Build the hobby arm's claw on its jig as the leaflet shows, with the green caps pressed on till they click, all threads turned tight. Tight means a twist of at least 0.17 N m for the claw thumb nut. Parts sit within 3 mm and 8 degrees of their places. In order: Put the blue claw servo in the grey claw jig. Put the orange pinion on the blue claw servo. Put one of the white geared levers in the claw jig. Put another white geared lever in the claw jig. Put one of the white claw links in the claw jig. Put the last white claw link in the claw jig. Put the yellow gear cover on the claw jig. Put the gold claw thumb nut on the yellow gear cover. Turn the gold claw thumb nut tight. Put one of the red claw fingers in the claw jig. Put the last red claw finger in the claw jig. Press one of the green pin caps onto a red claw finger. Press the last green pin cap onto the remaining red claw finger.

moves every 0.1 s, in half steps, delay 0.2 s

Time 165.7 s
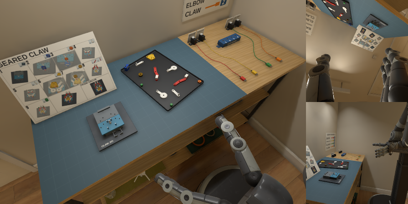C553 R519592280441526577430533436152t500408676i530590678m500590678r470590678e579478232

hold
Ri500503499r500503499
Ri500513494r500513494
Ri500520490r500520490
Ri500528482r500528482
Ri500522485r500522485
Ri500515489r500515489
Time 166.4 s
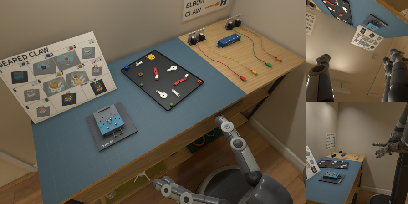C553 R519592280441526577430533436152t500408676i530605672m500590678r470605672e579478232

Ri500508494r500508494
hold
hold
B500500506
B500500520
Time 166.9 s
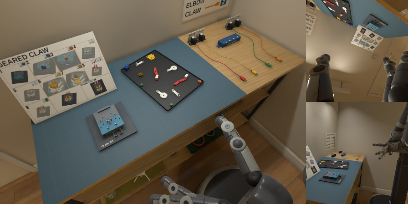C553 R519592280441526577430533436152t500407676i530624657m500590678r470624657e579478232

B500500537
B500500551
R500500497 B500500559
B500500560
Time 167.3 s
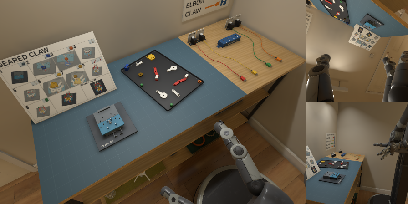C553 R518592273437526573434533432152t500407676i530624658m500590678r470624658e581478229

B500500554
B500500542
B500500526
R500500503 B502500509
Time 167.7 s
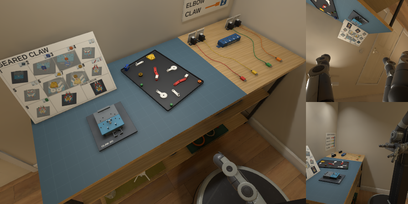C553 R517592253425526561447533422152t500407676i530624658m500590678r470624658e587478220

B512500500
B527500498
B541500499
B550500499
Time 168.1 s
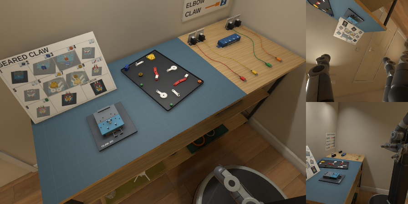C553 R517592249422525558451533419152t500407676i530624658m500590678r470624658e587478220

B553500500
B551500500
B544500500
B534500500
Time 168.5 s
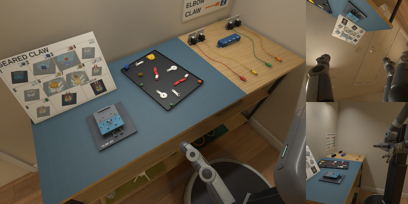C553 R500592263422526558451533419152t500407676i530624658m500590678r470624658e571478233

B519500500
R504498498 B506500495
B502500483
B504500467
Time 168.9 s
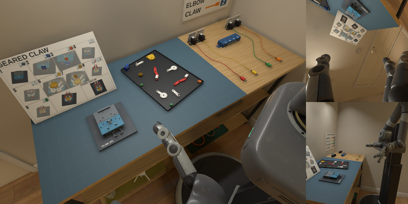C553 R488592273422526558451533419152t500407676i530624658m500590678r470624658e559478243

B507500453
R498500506 B508499442
B509499436
R502500501 B509499436
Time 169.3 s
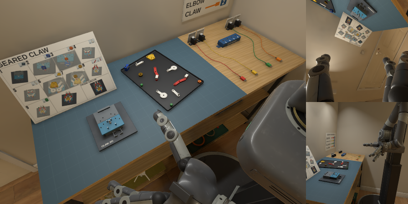C553 R486592284428526565444533424152t500407676i530624658m500590678r470624658e554478248

B508499441
B507499450
B506500464
B503500481
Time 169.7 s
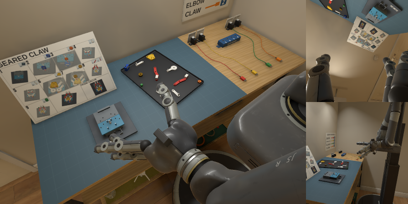C553 R485592309442526577430533436152t500407676i530624658m500590678r470624658e545478260

R500500497
hold
hold
hold
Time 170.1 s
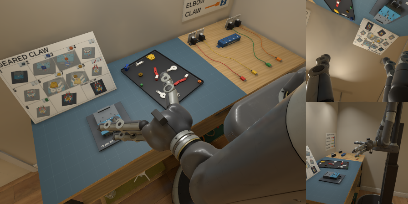C553 R486592318447526581426533442152t500407676i530624658m500590678r470624658e542478265

R500502506499504502500t500504500m500496500
R499504510496508502500t500512500m500488500e486500517
R499510526490520505500e474500536
R499516544484536507500t500510499m500489499e469502539
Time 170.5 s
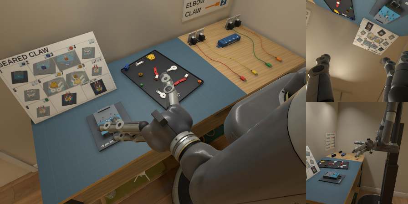C553 R486592318448526582425532442152t500408676i530624658m500589678r470624658e542478265

R500524555478550510500t500508499m500490499
R500528558474556515500t500507500m500489500
R500530558472558518500t500507500m500488500e474504546
R497532556467560520500t500507500m500487500e476502550
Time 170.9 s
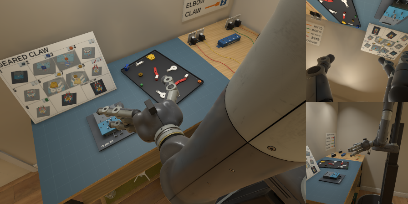C553 R487596327469533589411522461129t500421676i530624658m500574678r470624658e535479272

R494532550468558522500t500507500m500488500
R487530549469558524500t500508500m500488500
R481528547469556527500t500508499m500488500
R475524547470556529500t500509500m500488497
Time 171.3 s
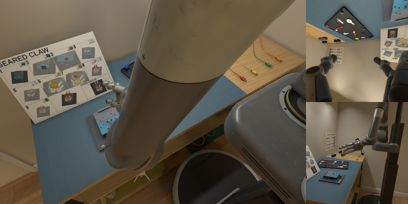C553 R487604339503551586400503502107t500429676i530624658m500560678r470624658e528480283

R468518549470554529500t500509500m500488492
R463514553470554532500t500510500m500487486
R455510559473552535500t500510500m500488485
R450504565476552537500t500510500m500489490
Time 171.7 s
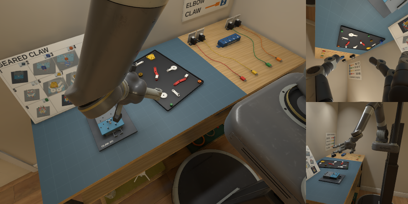C553 R482610349524572566412488546083t500438676i530624658m500545675r470624658e524481298

R446494575476552540500t500509498m500497495
R444486584478552541500t500512491m500498499
R445476595481550544500t500512487m500497500
R444468605482550545500t500512484m500497500
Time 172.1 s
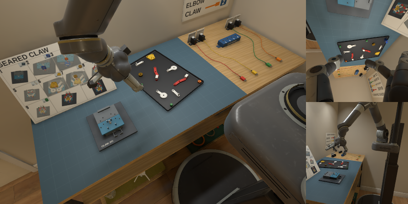C553 R470611363524589540443479580059t500448676i530624658m500531661r470624658e523483315

R450458617485548545500t500511488
R457452624488546545500t500509493
R467446625491542545500t500500504i500500499m500494498r500500499
R476442624493540542500t500494505i500501499m500499500r500501499
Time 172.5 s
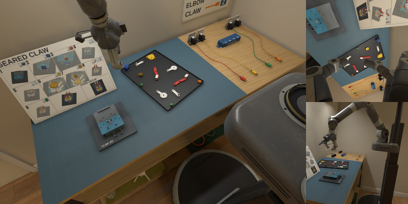C553 R457605386505598521486480597041t500464660i530624658m500529660r470624658e527484331

R486438625496538539500t500498500
R492440620499534536500t500502497
R500444602500528531500
R505454580500522524500m500501500
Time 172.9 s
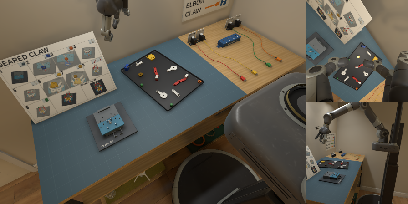C553 R451592414480596518523487596040t500464661i530621660m500527660r470621660e534485344

R504472548503512515500t500503500i500503497r500503497
R502488523501506508500t500503500
hold
R500498500
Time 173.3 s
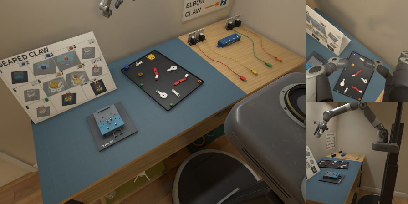C553 R451582432467592522541493591037t500467658i530623659m500528660r470622659e539485351

hold
hold
hold
R500506500e504504501
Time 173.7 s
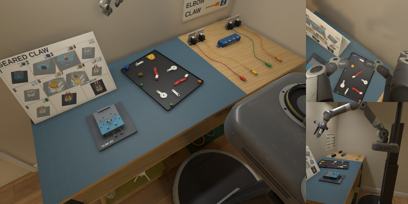C553 R451581433466591522542494590035t500469658i530622659m500528660r470622659e540485351

R500514500e504514501
R502524501e503524500
R502530501e501532498
R500538500e501538498
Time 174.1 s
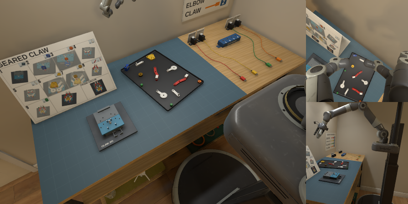C553 R451583433466591522542494590035t500469658i530622659m500528660r470622659e540487352

R500546500e500542500
R500552500e499542502
R500546500e500538500
R500540500e500536500
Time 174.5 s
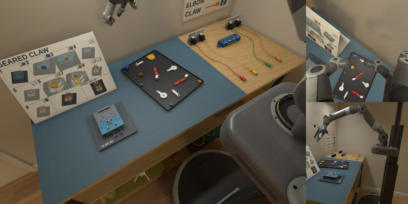C553 R451593433466591522542494590035t500469658i530622659m500528660r470622659e540495352

R501534498e501536498
R500536500e501538498
R500538500e501538498
R500536500e501538498
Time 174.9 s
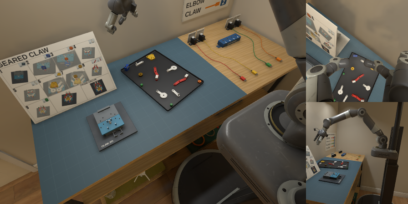C553 R451602433466591522542494590035t500469658i530622659m500528660r470622659e540504352

R500538500e501538498
R502538501e500538500
R502538501e501538498
R500540500e501540498
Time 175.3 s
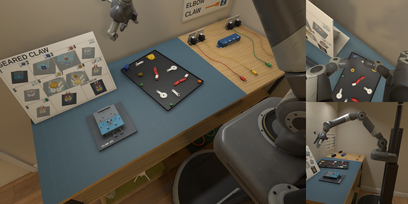C553 R451611433466591522542494590035t500469658i530622659m500528660r470622659e540512352

R500542500e500540500
R500538500e500538500
R500534500e501536498
R500536500e501536498
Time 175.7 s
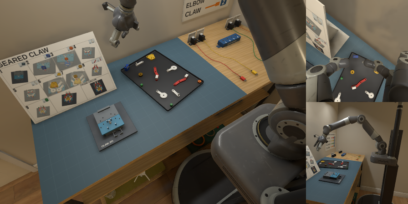C553 R451620433466591522542494590035t500469658i530622659m500528660r470622659e540521352

R500536500e501536498
R500538500e501538498
R500540500e501538498
R500536500e501538498
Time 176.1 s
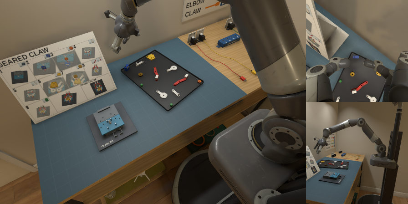C553 R451628433466591522542494590035t500469658i530622659m500528660r470622659e540530352

R500538500e501538498
R501538498e501538498
R500536500e501538498
R500528500e503536497
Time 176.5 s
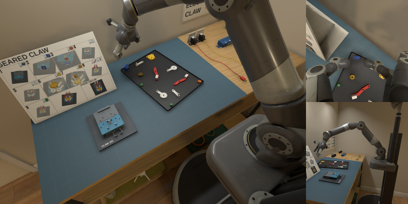C553 R451637433466591522542494590035t500469658i530622659m500528660r470622659e540538352

R500520500e503528497
R500510500e501514498
hold
hold
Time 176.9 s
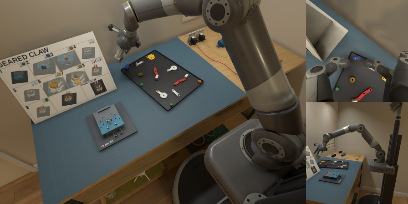C553 R451642433466591522542494590035t500469658i530622659m500528660r470622659e540546352

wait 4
R502500501
R502500501498500496500
R502500504495500488500
R502502504493500481500
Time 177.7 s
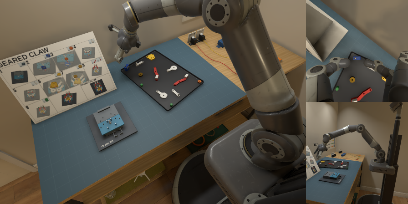C553 R451642433466591522542494590035t500469658i530622659m500528660r470622659e540546352

R499510504491500479500
R499520504492500482500
R502542504495498488500
R502558501498498493500
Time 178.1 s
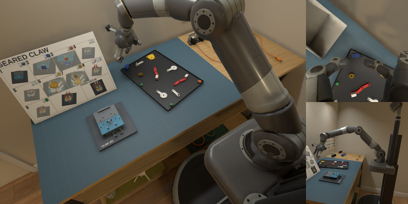C553 R451644434479596517541494591035t500469658i530622659m500528660r470622659e534552354

R500548500500500497500
R500528500
R500512500
hold
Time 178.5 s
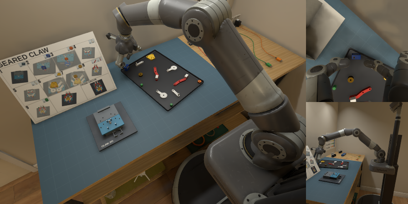C553 R451654434483597515541493591035t500469658i530622659m500528660r470622659e530559357

hold
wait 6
R502500501
hold
hold
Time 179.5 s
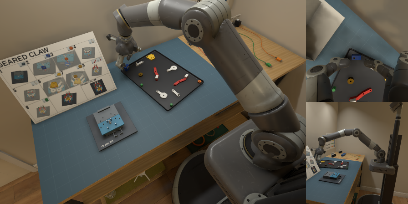C553 R451655434483597515541493591035t500469658i530622659m500528660r470622659e530559357

hold
R500506500
R500514500
R500524500498500499500
R500530500t500504500i500503497m500495500r500503497
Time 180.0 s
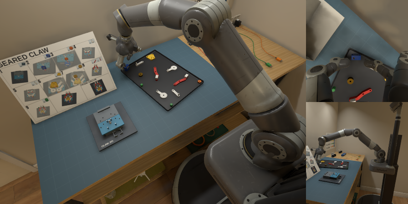C553 R452655435483597515541493591035t500469658i530622659m500528660r470622659e530559357

R502526501
R502516501t500504500m500495500
R500506500t500504500i500503497m500495500r500503497
R500502500m500495500
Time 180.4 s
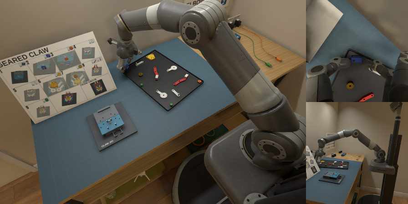C553 R452661435484598514541493591030t500472658i530622660m500525660r470622660e529562358

Rt500499499m500499499
Rt500501498i500502498m500495497r500502498
Ri500499500r500499500
Rt500503498i500499501m500495498r500499501
Ri500499501r500499500
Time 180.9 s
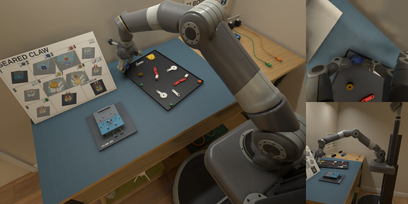C553 R452662435484598514541493591026t500473658i530621660m500522660r470621661e528562358

Rt500503499m500495499r500501499
Rt500504499i500499501m500494498r500499501
Ri500497502m500493498r500493505
Rt500505498i500496503m500492497r500493505
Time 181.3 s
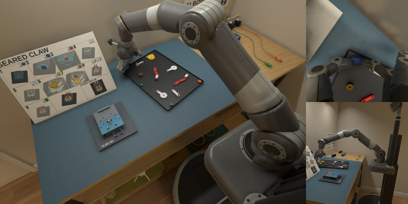C553 R452662435484598514541493591024t500473657i530618663m500521659r470617663e528562358

hold
R500500500t500506497i500495504m500490496r500494504
R500492500t500507497i500494504r500493504
R501478498m500489495r500493504
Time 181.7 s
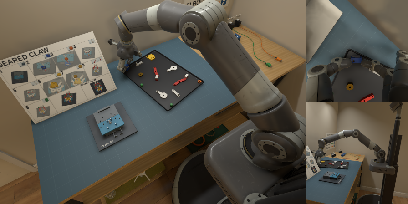C553 R452662435484598514541493591024t500474658i530615665m500521660r470611667e528562358

R502452491503496503500t500508497m500488495r500494504
R506434481507490504500i500495503r500493504
R511430459515480507500i500494503
R518440439521468510500i500494504m500487494r500497501
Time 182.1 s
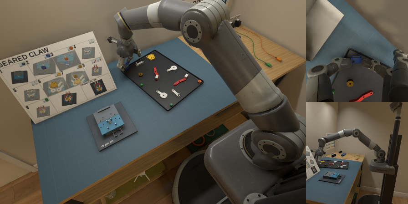C553 R452657434483597515539493592024t500474658i530608670m500521660r470604672e530559357

R521456423526458509500i500495503r500498501
R522478413530452508500i500495502r500497501
R521492405532450506500i500498501
R521498395534444503500i500499500r500497501
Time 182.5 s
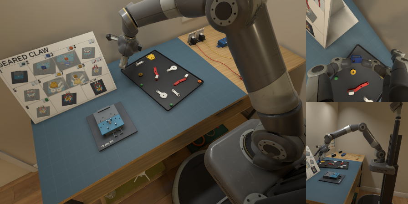C553 R455643422472593525518480596024t500474658i530603673m500521661r470599675e542540344

R521500386537438500500i500497501r500498501
R516502382533434492500
R512502384527434484500
R507502387525436480500i500497501
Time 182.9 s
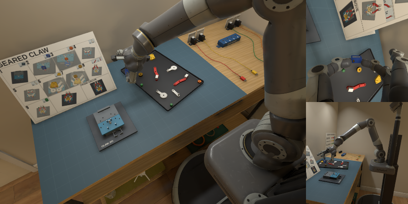C553 R459642399456583533478454586024t500474658i530599675m500521661r470596676e557528329

R501500391525436480500
R496500394524434481500
R494502400523434483500
R490500413514440478500
